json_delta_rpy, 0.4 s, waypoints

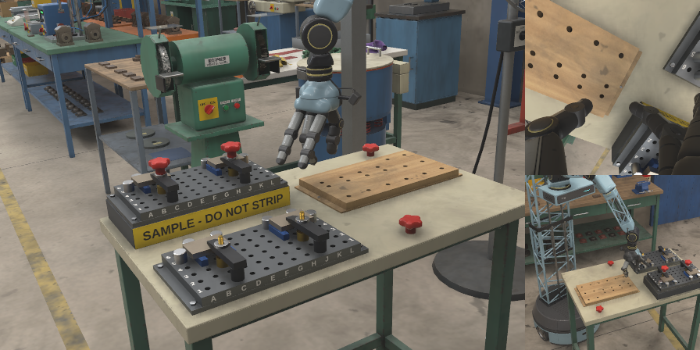R 735 37 113, 0 0 -100, -2 100 0, 60, tips 0 -45 176, 30 124 157, 0 38 178, -30 124 157. Camera -29 1169 570, 60 -72 -35, -78 -63 -6

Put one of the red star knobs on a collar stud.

{"arm": {"position": {"x": 14.6, "y": -99.3, "z": -11.4}, "rotation": {"roll": -0.3, "pitch": -0.3, "yaw": -2.0}, "grip": 0.33, "thumb": {"thumb_x": 0.0, "thumb_y": 4.0, "thumb_z": 0.0}, "index": {"index_x": 0.0, "index_y": -1.9, "index_z": 1.2}, "middle": {"middle_x": 0.0, "middle_y": -2.5, "middle_z": -0.5}, "ring": {"ring_x": 0.0, "ring_y": -2.5, "ring_z": 1.6}}}
